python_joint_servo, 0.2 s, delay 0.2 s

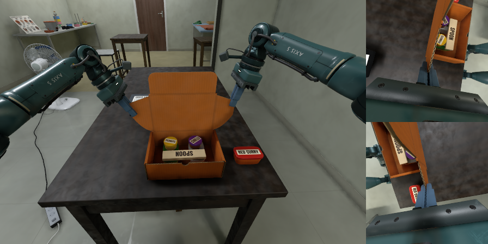R joints 99 29 -87 54 -75 95 -62, 601 -204 198, 0 24 -97, 100 -1 -1, 2. L joints 84 27 -65 56 -81 91 -61, 604 142 168, -1 -50 -87, -100 1 0, 2. Torso joints 244. Base. Head -3 36. Camera 117 -5 469, 81 -4 -58, -6 -100 0
right.servo_j([1.726, 0.511, -1.516, 0.948, -1.312, 1.649, -1.084])
right.gripper.move(0.002)
left.servo_j([1.461, 0.468, -1.130, 0.970, -1.407, 1.595, -1.073])
left.gripper.move(0.002)
torso.move(0.244)
base.move(0.000, 0.000, 0.000)
head.move(-0.055, 0.622)

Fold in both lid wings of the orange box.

right.servo_j([1.728, 0.529, -1.518, 0.986, -1.315, 1.634, -1.010])
right.gripper.move(0.000)
left.servo_j([1.446, 0.507, -1.128, 1.054, -1.418, 1.555, -0.985])
left.gripper.move(0.000)
